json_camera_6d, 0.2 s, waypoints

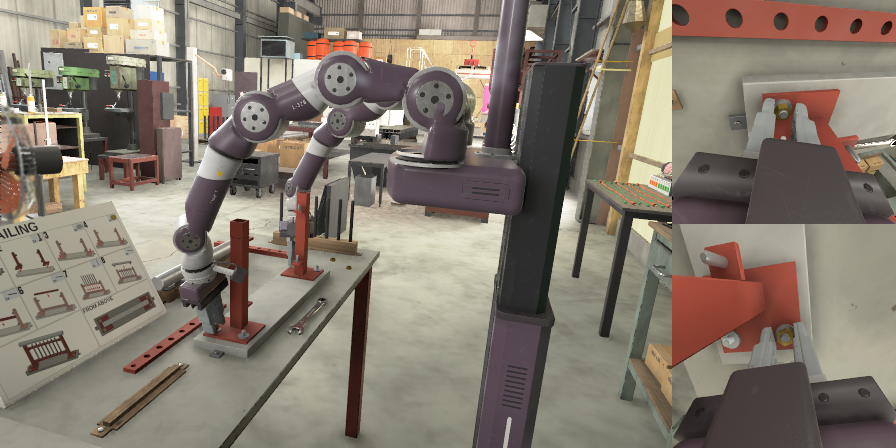R -123 115 1511, -2 100 -4, -97 -1 26, 23. L -266 216 1071, 10 88 46, 40 -46 79, 22. Base. Camera 527, 5 -97 -24
{"right": {"position": [-0.123, 0.115, 1.511], "rotation": [-0.255, -0.041, -0.966, -0.967, -0.011, 0.256], "gripper": 0.023}, "left": {"position": [-0.266, 0.216, 1.071], "rotation": [-0.910, -0.107, 0.400, 0.403, -0.457, 0.793], "gripper": 0.022}, "base": [0.000, 0.000, 0.000]}

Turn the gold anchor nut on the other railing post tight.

{"right": {"position": [-0.123, 0.115, 1.510], "rotation": [0.150, -0.032, -0.988, -0.988, -0.033, -0.149], "gripper": 0.013}, "left": {"position": [-0.265, 0.216, 1.070], "rotation": [-0.995, 0.089, 0.050, 0.003, -0.464, 0.886], "gripper": 0.014}, "base": [0.000, 0.000, -0.001]}
